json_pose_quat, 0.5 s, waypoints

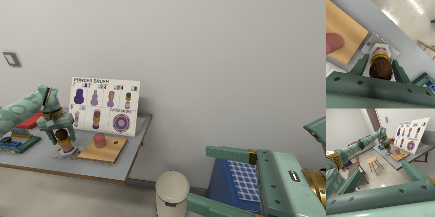R 343 13 1141, 12 97 -21, 98 -15 -14, 110. L 482 601 925, -1 0 -100, -58 81 1, 62. Base. Camera 177 30 1341, 83 29 -48, 33 -94 0
{"right": {"position": [0.343, 0.013, 1.141], "rotation": [0.448, -0.619, -0.473, -0.438], "gripper": 0.110}, "left": {"position": [0.482, 0.601, 0.925], "rotation": [0.006, 0.306, -0.952, -0.003], "gripper": 0.062}, "base": [0.000, 0.000, 0.000]}

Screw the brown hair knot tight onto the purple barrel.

{"right": {"position": [0.342, 0.013, 1.141]}, "left": {"rotation": [0.007, 0.231, -0.973, -0.003], "gripper": 0.013}}
